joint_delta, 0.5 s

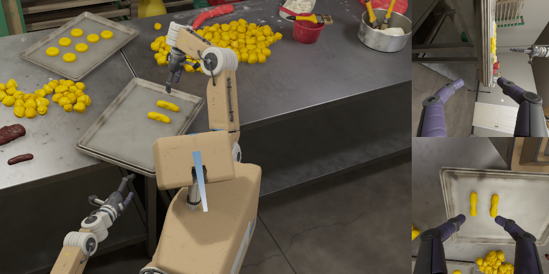R joints -12 147 -17 72 -57 63 7, 347 -603 166, 11 0 -99, 2 100 1, 55, tips 0 -36 146, 0 35 147. L joints 69 11 -87 101 -14 -4 -115, 324 -190 25, -2 -98 -21, 0 -21 98, 62, tips 0 39 146, 0 -39 146. Torso joints 353. Camera -194 750 1304, 20 -69 -69, -94 -34 7

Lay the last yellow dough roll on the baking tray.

done
